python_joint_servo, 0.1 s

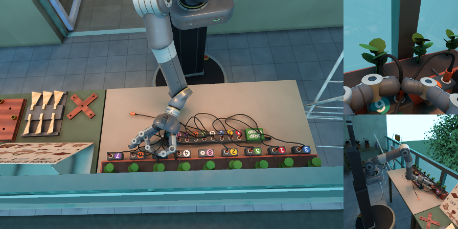R joints 33 59 18 114 37 -84 98, 712 -274 114, 82 -52 -25, -54 -84 0, 0, tips 0 -13 157, 30 96 176, 0 10 159, -30 106 171. Torso joints 741. Base. Camera 960 -177 1009, -42 0 -91, 14 99 -7
arm.servo_j([0.577, 1.032, 0.305, 1.995, 0.645, -1.468, 1.702])
arm.gripper.move(0.000)
arm.move_thumb(0.000, -0.013, 0.157)
arm.move_index(0.030, 0.096, 0.176)
arm.move_middle(0.000, 0.010, 0.159)
arm.move_ring(-0.030, 0.106, 0.171)
torso.move(0.741)
base.move(0.000, 0.000, 0.000)

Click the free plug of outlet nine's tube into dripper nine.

arm.servo_j([0.576, 1.039, 0.305, 1.991, 0.644, -1.471, 1.703])
arm.gripper.move(0.001)
arm.move_thumb(0.000, -0.019, 0.157)
arm.move_index(0.030, 0.115, 0.164)
arm.move_middle(0.000, 0.014, 0.158)
arm.move_ring(-0.030, 0.117, 0.163)
